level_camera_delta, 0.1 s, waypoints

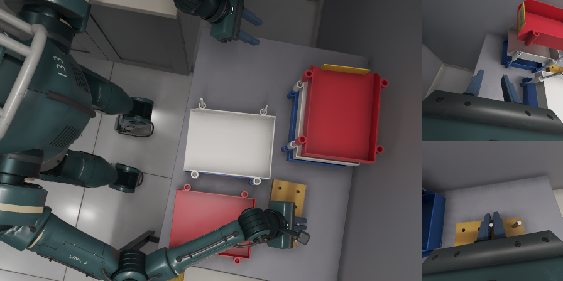R 237 1040 -89, 68 74 -5, -8 0 -100, 7. L 106 899 380, 72 69 -11, -15 0 -99, 40. Base. Camera 1100, 0 99 13, 100 0 0

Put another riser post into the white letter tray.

R498466501500500500493 L500500499500500501500 B499500500
